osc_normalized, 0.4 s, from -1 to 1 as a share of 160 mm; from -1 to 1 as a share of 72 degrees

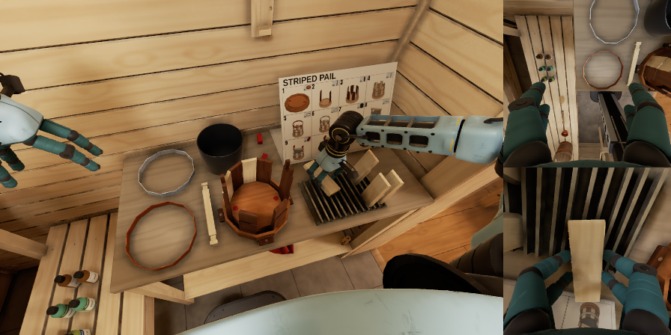R 436 -351 865, 0 0 -100, -26 97 0, 40, tips 18 -28 131, 19 28 131, -19 28 131, -19 -28 131. L 435 264 1153, 0 0 -100, 0 -100 0, 112, tips 19 66 131, 19 -66 131, -19 -66 131, -19 66 131. Base. Head -15 54. Camera 124 -20 1461, 56 -15 -81, -26 -96 0

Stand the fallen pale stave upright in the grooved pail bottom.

[-0.004, 0.002, 0.010, 0.000, 0.000, 0.000, 0.55, 0.000, 0.000, 0.000, 0.000, 0.000, 0.000, 0.000, 0.000, 0.000, 0.000, 0.000, 0.000, -0.002, 0.000, 0.001, 0.000, 0.000, 0.000, -1.00, 0.000, 0.000, 0.000, 0.000, 0.000, 0.000, 0.000, 0.000, 0.000, 0.000, 0.000, 0.000, 0.000, 0.000, 0.000, 0.000, 0.000]
